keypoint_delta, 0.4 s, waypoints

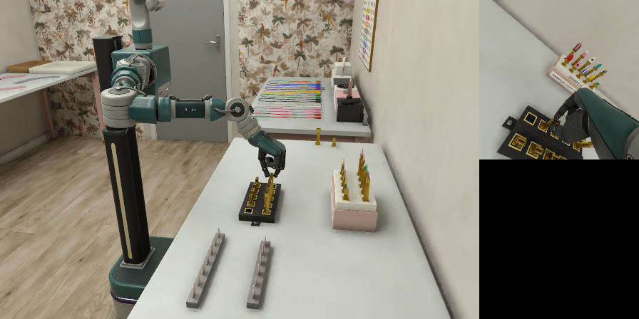R 88 494 1069, 0 100 -2, 98 -1 -22, 3, tips 15 32 125, 16 56 126, 6 44 71, -9 40 63, -22 39 57. Base. Camera 579, -1 39 92, 100 2 0

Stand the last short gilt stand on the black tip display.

R500483500492500502508499498t500496500i499508500m500500502r500500502l500500502
